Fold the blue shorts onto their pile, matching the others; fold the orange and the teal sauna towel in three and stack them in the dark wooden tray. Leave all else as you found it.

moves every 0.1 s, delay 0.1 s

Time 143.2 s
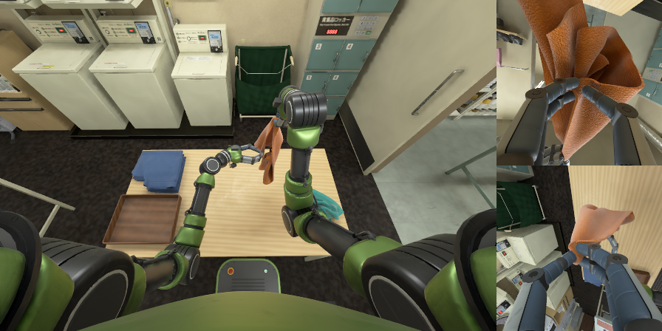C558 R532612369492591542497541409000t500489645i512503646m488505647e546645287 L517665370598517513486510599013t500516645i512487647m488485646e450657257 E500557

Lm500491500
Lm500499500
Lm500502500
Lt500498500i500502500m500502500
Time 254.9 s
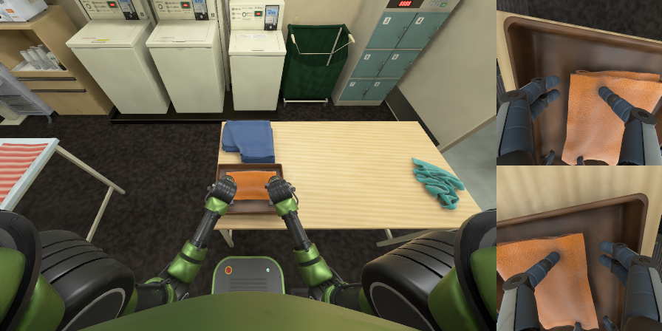C558 R534705333500600501490501400058t500462646i512538647m488537647e561658231 L481705335500600501495499600058t500538645i512463646m488463647e444658237 E500557

hold
hold
hold
R500495499 L500495499
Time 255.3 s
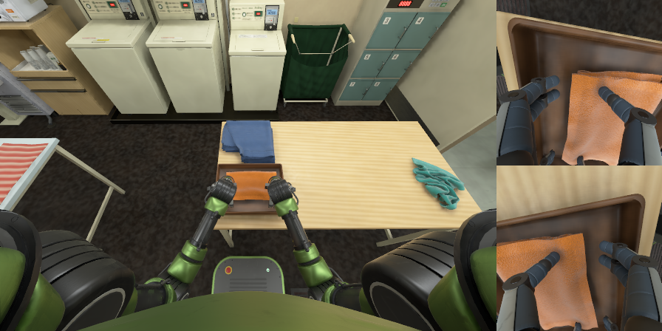C558 R534705333500600500490500400058t500462646i512538647m488537647e561658231 L481704334500600500495500600058t500538645i512463646m488463647e444658237 E500557

R500488499 L500489499
R500480500 L500480500
R500475501 L501475501
R500473503500501500500 L500473503
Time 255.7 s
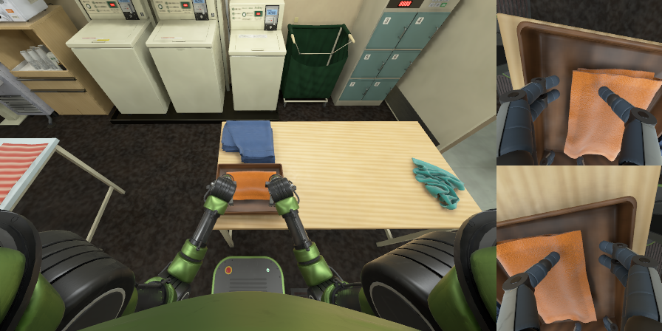C558 R534700333500600500490500400058t500462646i512538647m488537647e560658232 L481700335500600500495500600058t500538645i512463646m488463647e444658237 E500557

R502473504500502500500 L498473504500498501500
R506475506500504500500 L494475506500496501500
R512477508500506500500 L488476508500494500500
R519479510500507500500 L481479510500493500500
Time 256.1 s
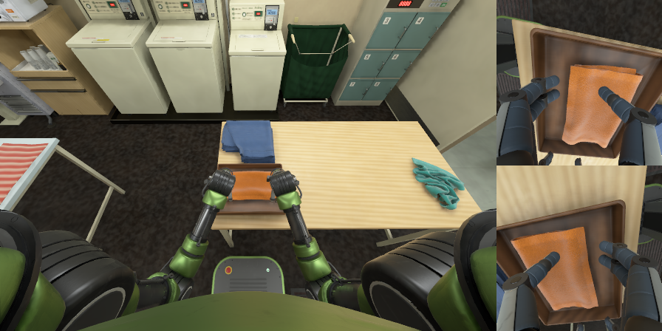C558 R535690335500600500487500401058t500462646i512538647m488537647e559658235 L480690337500600500492500600058t500538645i512463646m488463647e446658240 E500557

R526481512500507499500 L474481512500493500500
R532483514500507499500 L467484515500493500500
R537486515500507499500 L462486516500493500500
R539490516500506500500 L460490516500494501500
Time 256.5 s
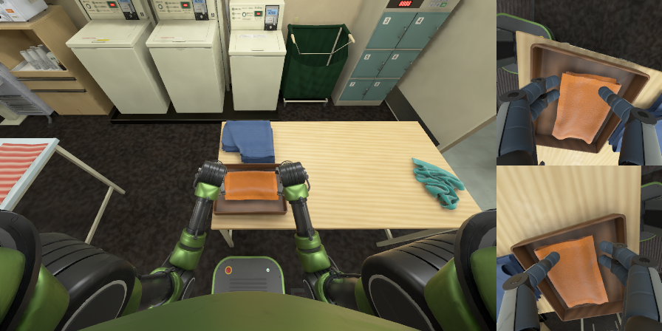C558 R544683340500600500479500402058t500462646i512538647m488537647e558658240 L471683342500600500484500599058t500538645i512463646m488463647e448658244 E500557

R537494515500505500500 L462493515500495501500
R531497512500504500500 L469497512500496501500
R524499508500503499500 L476499509500497500500
R514500504 L486500505
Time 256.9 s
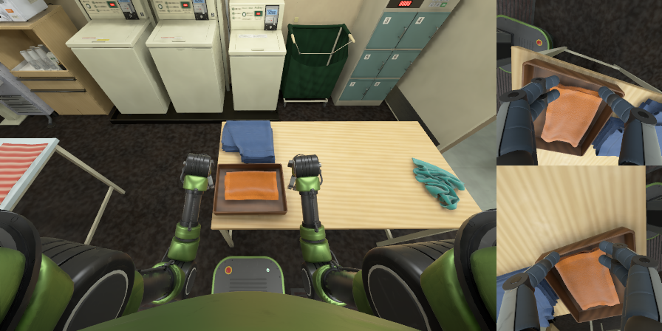C558 R557681345500600500473499404058t500462646i512538647m488537647e557658245 L458681347500600500478500598058t500538645i512463646m488463647e448658248 E500557

hold
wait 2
R500500499
R499500499t500503500i500496500m500497500 Lt500497500i500503500m500503500
R495501501501501500500t500506498i500496499m500496499 L502501501t500495500i500504500m500504500
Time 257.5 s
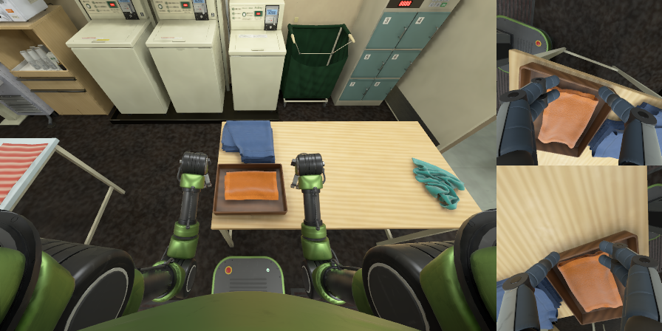C558 R559681346500600500472500404058t500462646i512538647m488537647e557658246 L456681349500600500477500597058t500538645i512463646m488463647e448658250 E500557

R489501502501502500500t500503500i500497500m500497500 L504501503t500498500i500503500m500502500
R480501505500503500500t500507499i500495499m500495499 L507501505501502500500t500494499i500505499m500505499
R473501508500505500500t500499500i500499500m500500501 L510501507t500501500i500501500m500501500
R465502511500506500500m500501500 L513502510500503500500m500499500
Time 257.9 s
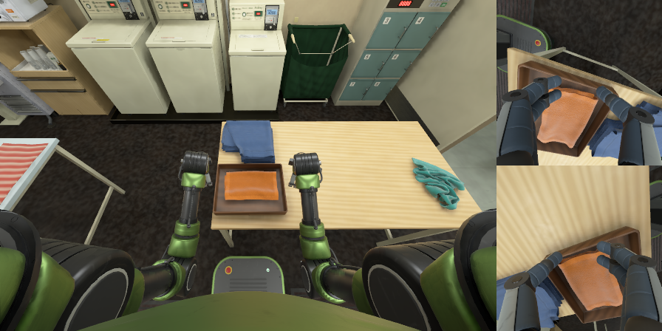C558 R556681347500600500470500405050t500466645i512534647m488533646e557658247 L457681350500600500478500597051t500534645i512466646m488466647e448658251 E500557

R460502513500506500500i500502500 L515502513500504500500i500498501
R457502513500506501500 L516502513500504500500m500499500
R455501514500507501500 L517501513500504500500
R455502514500507501500 L517502513500504500500
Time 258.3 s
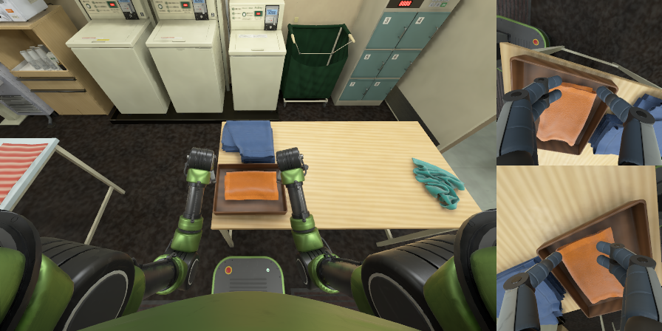C558 R543682352500600500463500407051t500465645i512534646m488534646e554657254 L462681354500600500482500598052t500535645i512466647m488466646e449657255 E500557

R456502513500507500500 L516501513500504500500
R460502512500506500500 L515502512500504500500
R465501510501505500500 L513501510
R473500508501504500500 L510501508501503500500
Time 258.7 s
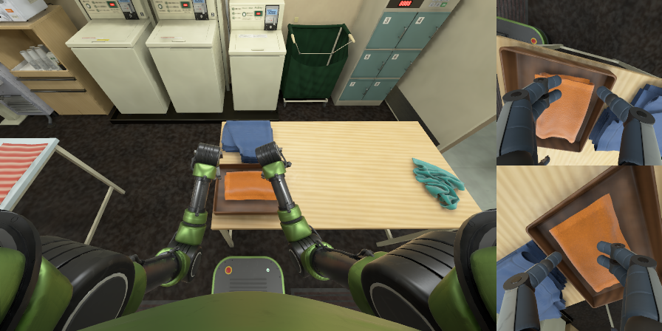C558 R528682357500600500455500411052t500465645i512534646m488534646e549655262 L468682359500600500486500599052t500535645i512466647m488466646e451656260 E500557

R480500505500503500500 L507501505
R489501502 L505501503
hold
R499501499 L501500499
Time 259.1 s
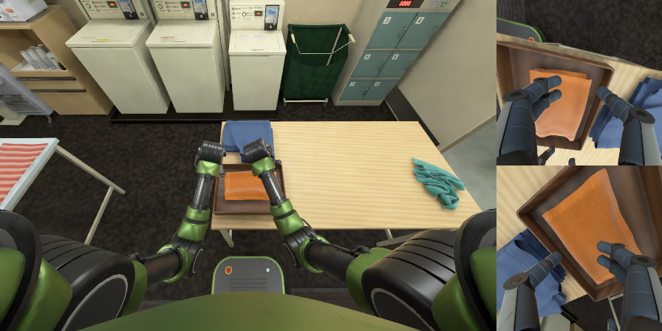C558 R520682360501600500452500412052t500465645i512534646m488534646e545653267 L471682361500600500489500599052t500535645i512466647m488466646e452656262 E500557

hold
R500500499
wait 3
R501500499
hold
hold
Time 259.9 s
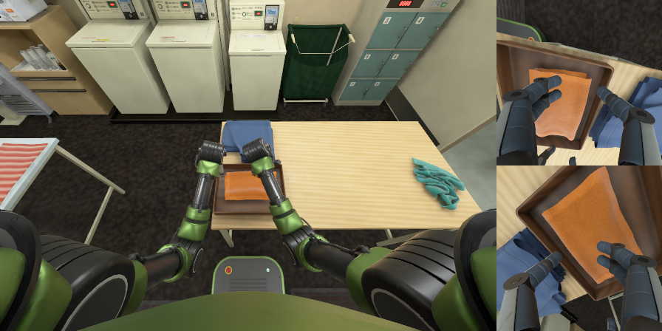C558 R520682360500600500452500412052t500465645i512534646m488534646e545653267 L471682362500600500489500599052t500535645i512466647m488466646e452656262 E500557

hold
B501499500
B502495498
B504490496
B507485494
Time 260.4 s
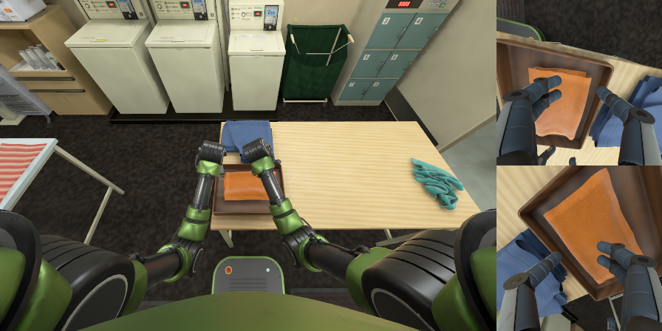C558 R520682360501600500452500412052t500465645i512534646m488534646e545653267 L471682362500600500489500599052t500535645i512466647m488466646e453656262 E500557

B509479491
B511474489
B513469488
B515465486
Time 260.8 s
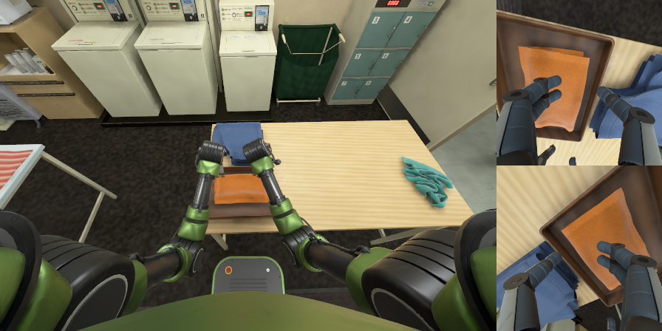C558 R520682360500600500452500412052t500465645i512534646m488534646e543653267 L471682362500600500489500599052t500535645i512466647m488466646e451656262 E500557

B517461484
B518457482
R495501502500500500500 B520453480
B522449479
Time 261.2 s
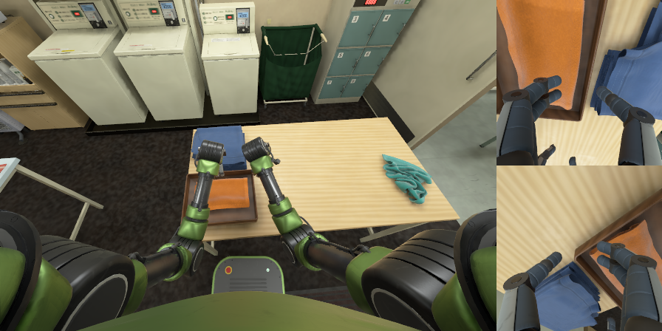C557 R518682362500600500452500412052t500465645i512534646m488534646e539653270 L469682364499600501489499599052t500535645i512466647m488466646e446656264 E500557

B523446478
B524443477
B525440476
L502499496500500500500 B526437475
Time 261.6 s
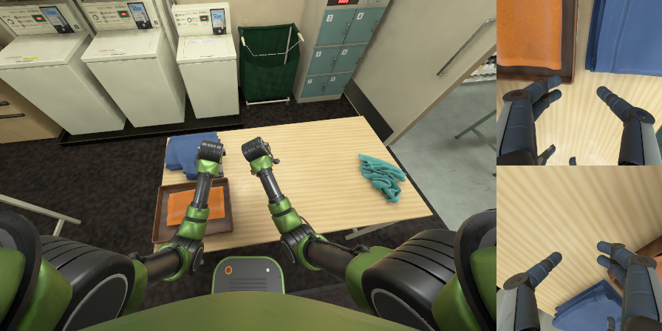C558 R519682361500600500452500412052t500465645i512534646m488534646e541653267 L470682362500600500489500599052t500535645i512466647m488466646e449656261 E500557

B527435474
B527434472
B527434472
B528433473
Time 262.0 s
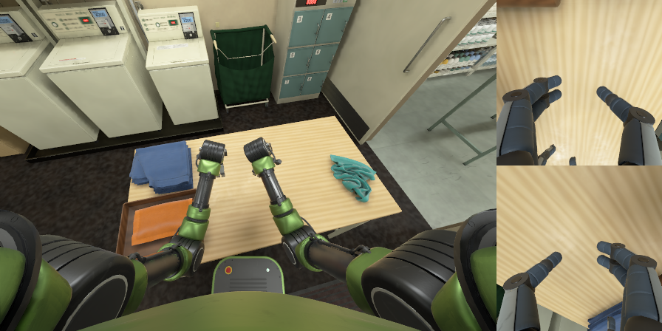C558 R521682362500600500452500412052t500465645i512534646m488534646e543653268 L472682363500600500489500599052t500535645i512466647m488466646e451656263 E500557

B529433473
B528433472
B527434472
B527435473
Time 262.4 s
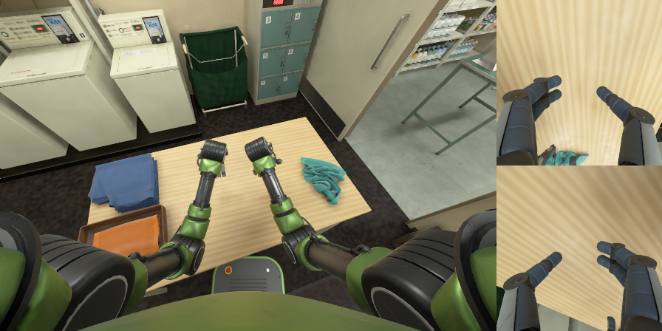C558 R522682362500600500452500412052t500465645i512534646m488534646e544653268 L473682363500600500489500599052t500535645i512466647m488466646e452655263 E500557

B527437474
B526438475
B525440476
B524443477
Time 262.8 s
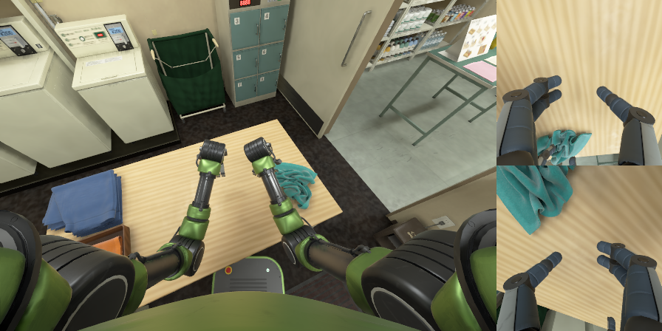C558 R521682361500600500452500413052t500465645i512534646m488534646e542653267 L472682362500600500489500599052t500535645i512466647m488466646e450655261 E500557

B522447478
B521450479
B520453481
B519457482
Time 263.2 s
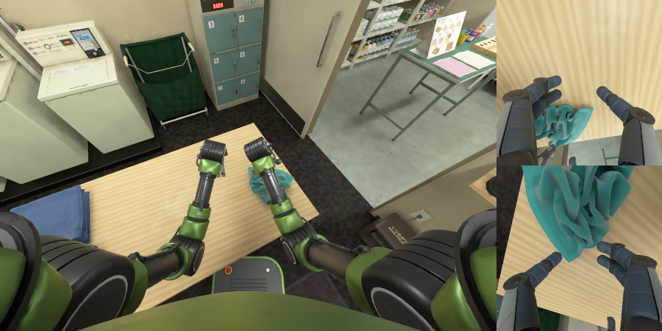C558 R522682362500600500452500412052t500465645i512534646m488534646e545653269 L473682363500600500489500599052t500535645i512466647m488466646e453655264 E500557

B517461484
B515466486
B512471488
B510476489
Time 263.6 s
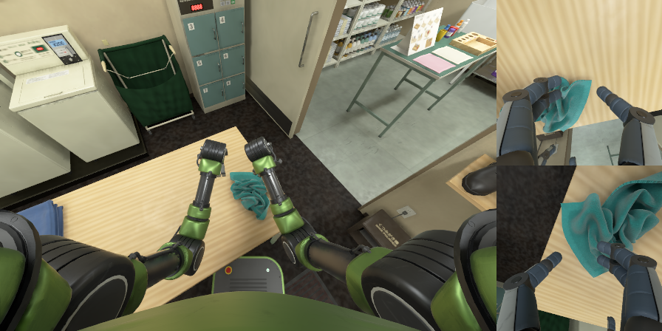C558 R522682362500600500452500412052t500465645i512534646m488534646e545653269 L473682363500600500489500599052t500535645i512466647m488466646e453655264 E500557

B509480492
B507485494
B504491496
B502496498
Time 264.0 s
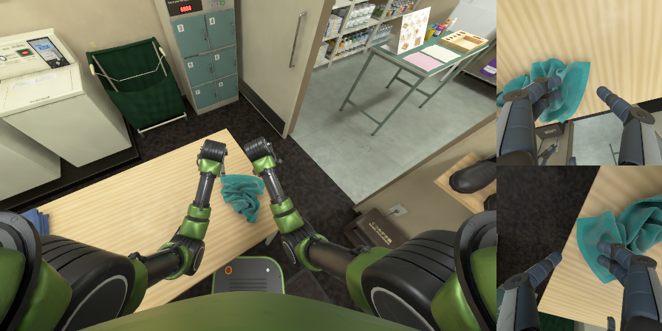C558 R522682362500600500452500412052t500465645i512534646m488534646e547653269 L473682363500600500489500599052t500535645i512466647m488466646e454655265 E500557

hold
hold
hold
hold
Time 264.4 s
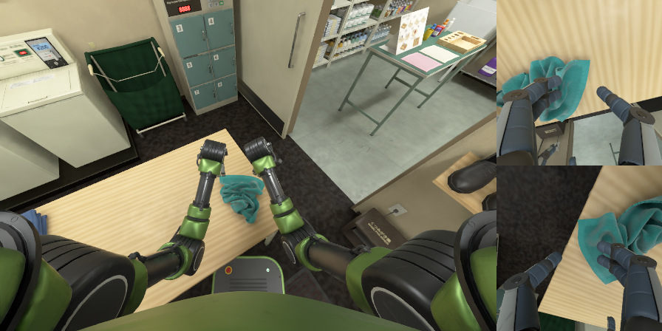C558 R522682362500600500452500412052t500465645i512534646m488534646e548653270 L473682364500600500489500599052t500535645i512466647m488466646e456655266 E500557

R503501499
hold
hold
hold
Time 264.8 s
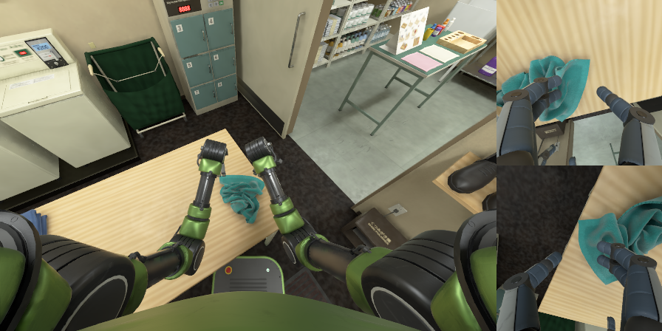C558 R522682362500600500452500412052t500465645i512534646m488534646e548653270 L473682364500600500489500599052t500535645i512466647m488466646e456655266 E500557

R501503497t500501500m500499500 L501503499t500498500i500502500m500501500
R502506496500501500500t500506500i500495500m500495500 L501506499t500495499i500505499m500504499
R503510494499502501500t500503500i500497500m500497500 L501510500499500500500t500498500i500502500m500502500
R504514493499502501500t500507499i500494499m500494499 L501513500t500501500i500499500m500500501
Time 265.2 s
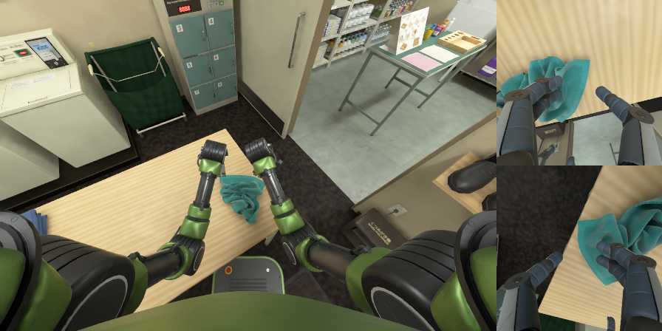C558 R522683362500600500451500413047t500468645i512532646m488532646e548653269 L473683364500600500489500599047t500533645i512468647m488468646e456655266 E500557

R504518492499502501500t500499500i500499500m500499500 L501517500498501500500i500498500m500499501
R504520491499503501500 L501520500m500499500
R503522491499504501500 L501522500498501500500
R503523492498504501500 L501523500
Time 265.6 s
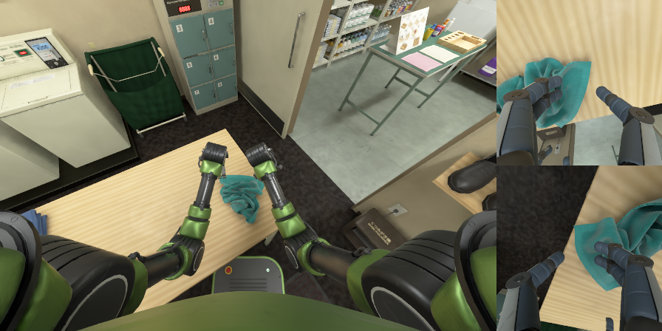C558 R523689359499600498448498414044t500469645i512530646m488530646e550654267 L473689364500600498490502599050t500534645i512467647m488467647e456655265 E500557

R503523493498503501500m500501500 L501523500498501500500
R503523495498503501500 L501522500
R503523496499503501500 L501522499498501499500
R502523497499503501500 L502523499
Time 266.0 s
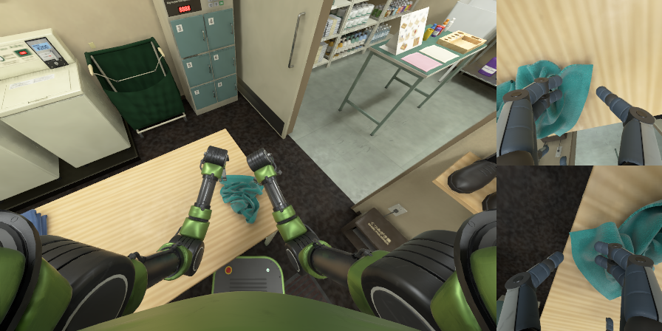C558 R524697357498600496445495417046t500468645i512530646m488531646e551655265 L473697365500600495491505599050t500534645i512467647m488467646e455655265 E500557

R502523497499502501500 L501523499
R501523498 L501523499
R501521498 L501521499
R501518499 L501519498
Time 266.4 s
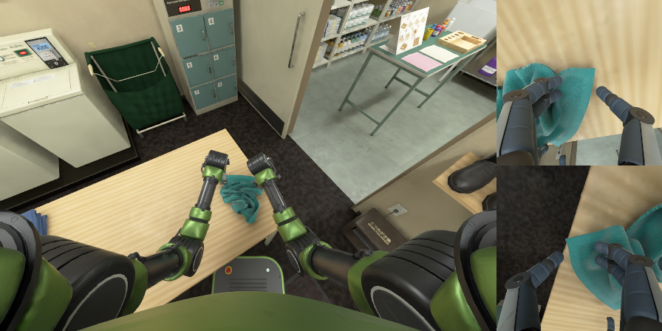C558 R524705357497600495443494418046t500468645i512530646m488531646e551655264 L473705365501600494491506599050t500534645i512467647m488467646e455656265 E500557

R501514499 L501514499
R501511499 L501511499
R501507499 L501506499
hold
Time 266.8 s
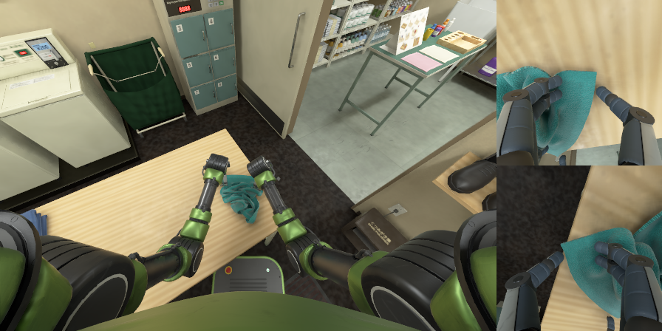C558 R524710357497600495443494418046t500468645i512530646m488531646e551655264 L473710365501600494491506599050t500534645i512467647m488467646e455656265 E500557

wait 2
Rt500504500i500496500m500496500 Lt500496500i500505500m500505500
hold
Ri500496500m500496500 Lt500495500i500505500
Rt500504500i500496500m500496500 Lt500496500i500505500m500505500
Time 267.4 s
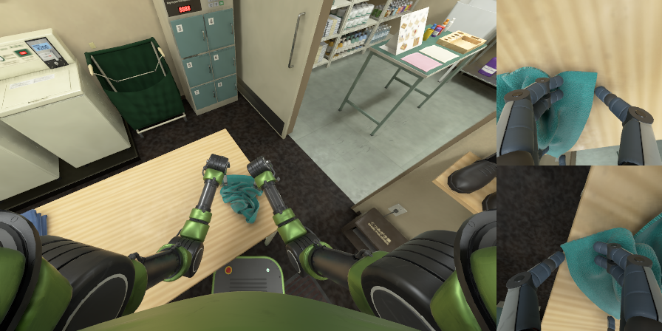C558 R524711357496600495443494418041t500470645i512528646m488529646e551655264 L473711365501600494491506599045t500532645i512469647m488470646e455656265 E500557

Rt500504500i500496500m500496500 Lt500496500i500505500m500505500
Rt500504500i500496500m500496500 Lt500496500i500505500m500505500
Rt500504500i500496500m500496500 Lt500496500i500505500m500505500
Rt500504500i500496500m500496500 Lt500496500i500505500m500505500
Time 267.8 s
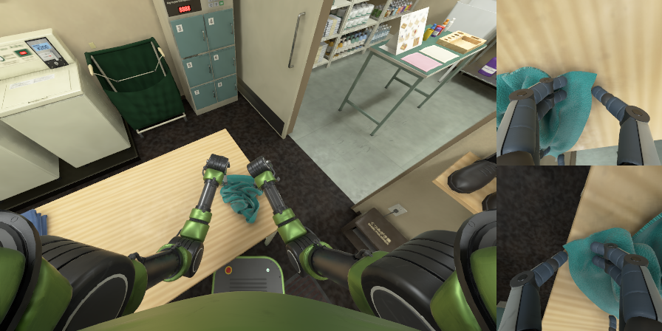C558 R524711357496600495443494418034t500474645i512524646m488526646e551655264 L473711365501600494491506599036t500527645i512474647m488475646e455656265 E500557

Rt500504500i500496500m500496500 L501501499t500496500i500505500m500505500
Rt500504500i500496500m500496500 Lt500496500i500505500m500505500
Rt500504500i500495500m500496500 Lt500496500i500505500m500505500
Rt500504500m500496500 Lt500496500i500505500m500505500
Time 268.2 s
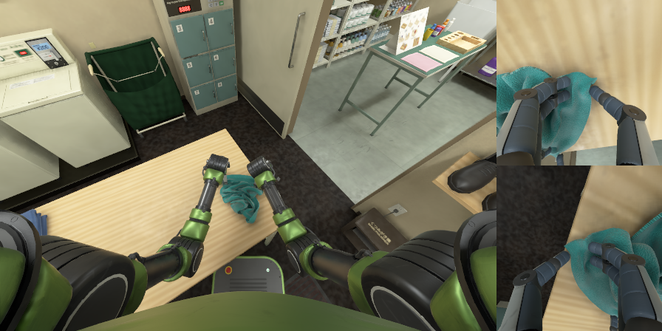C558 R524710357496600495443494418027t500478645i512521647m488523646e551655264 L473711365501600494491506599026t500523645i512479647m488480646e455656265 E500557

Rt500504500i500495500m500496500 Lt500496500i500505500m500505500
Rt500504500i500495500m500496500 Lt500496500i500505500m500505500
Rt500504500i500495500m500496500 Lt500496500i500505500m500505500
Rt500504500i500495500m500496500 Lt500495500i500505500m500505500
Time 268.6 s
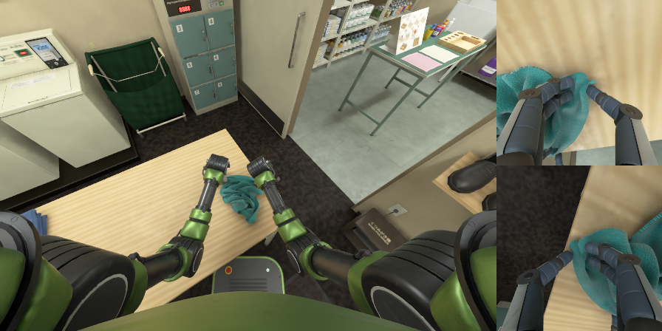C557 R524710357496600495443494418018t500482645i512516647m488519646e551655264 L473711365501600494491506599017t500519645i512484647m488485647e455656265 E500557

Rt500505500i500495500m500496500 Lt500495500i500505500m500505500
Rt500505500i500495500m500496500 Lt500495500i500505500m500505500
Rt500505500i500494500m500496500 Lt500495500i500505500m500505500
Rt500505500i500494499m500496500 Lt500494500i500506500m500506500
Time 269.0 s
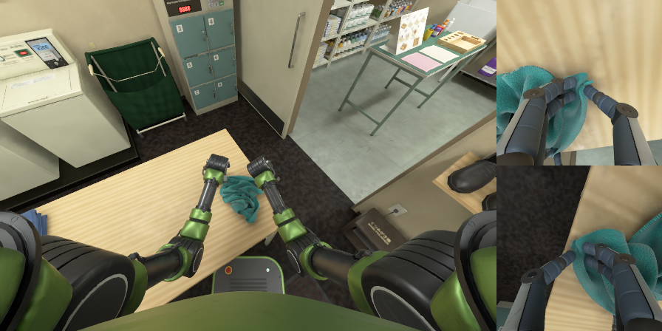C557 R524710357496600495443494418010t500487646i512512647m488516646e551655264 L473711365501600494491506599008t500514646i512489647m488489647e455656265 E500557

Rt500505500i500493499m500495500 Lt500494500i500506500m500506500
Rt500506500i500493499m500495500 Lt500495499i500506499m500506499
Rt500506499i500493499m500495500 Lt500498498i500507499m500502499
Rt500502499i500497499m500494500 Lt500491497i500506498m500506498
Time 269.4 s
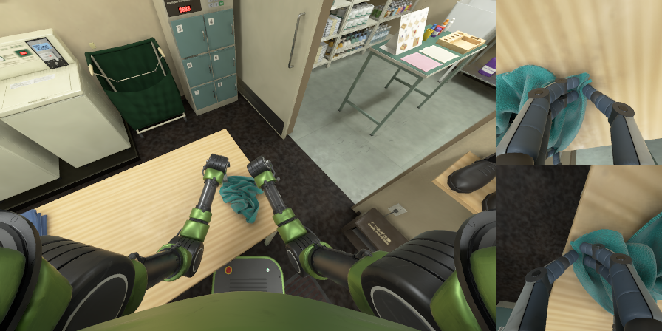C557 R524710357496600495443494418003t500491647i512509648m488513647e551655264 L473710365501600495491505599003t500513647i512492648m488493648e455656265 E500557

Rm500493500 Lt500482492i500511495m500512495
Rm500493499 Lt500475487i500516491m500517491
Rt500511495i500490496m500493496 Lt500474486i500518491m500518491
Rt500519491i500484493m500487493 Li500518491
Rt500525486i500480490m500483491
hold
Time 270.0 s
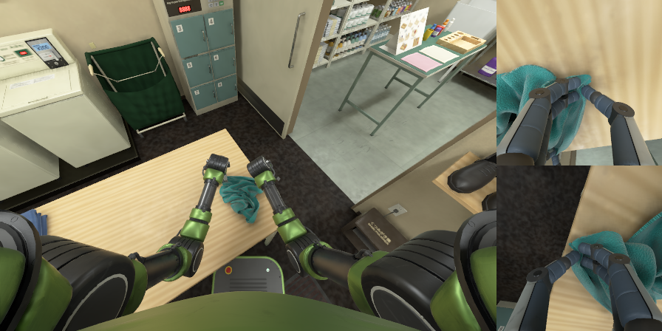C557 R524710357496600495443494418000t500494645i512506647m488509646e551655264 L473710365501600495491506599000t500511646i512494647m488494646e455656265 E500557

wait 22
R501498498501500500500 L501497498
R501493498 L500492498501500501500
R501486498502499499500t500521488 L500485498
R500478499503498499500 L499478498503500501500
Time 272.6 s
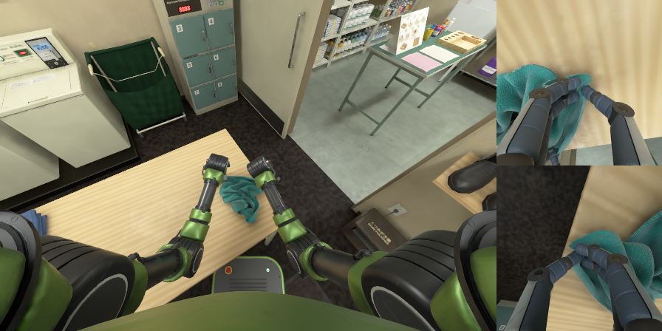C558 R524709357497600496443494418000t500496644i512502645m488509646e551655263 L473709364501600495491505599000t500511646i512494647m488494646e455656264 E500557

R500472499503497499500t500519489i500486493 L499471497504500500500
R499467499504497499500 L499467497504500500500
R499465499504497498500 L499465497504500500500
R499465500504497498500 L499465497504500501500
